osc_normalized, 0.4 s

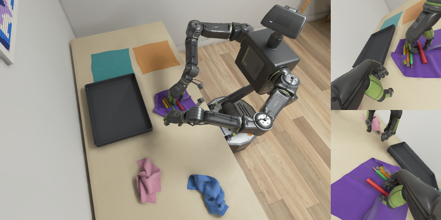R 558 1 800, -1 0 -100, 95 30 -1, 20, tips 15 29 124, 21 64 126, 4 65 125, -13 65 121, -27 67 109. L 641 171 872, 0 -1 -100, -65 76 -1, 39, tips 15 -20 124, 21 -74 126, 4 -74 125, -13 -74 122, -28 -77 109. Base. Camera 861 637 1835, -17 -49 -85, -95 32 0

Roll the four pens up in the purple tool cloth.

[0.033, -0.094, 0.193, 0.002, 0.014, 0.041, 0.41, -0.001, -0.030, -0.001, 0.000, 0.025, 0.000, 0.002, 0.026, 0.000, 0.000, 0.025, -0.003, 0.001, 0.030, 0.000, 0.000, 0.000, 0.000, 0.000, 0.000, 0.000, 0.18, 0.000, 0.000, 0.000, 0.000, 0.000, 0.000, 0.000, 0.000, 0.000, 0.000, 0.000, 0.000, 0.000, 0.000, 0.000, 0.000, 0.000, 0.000]
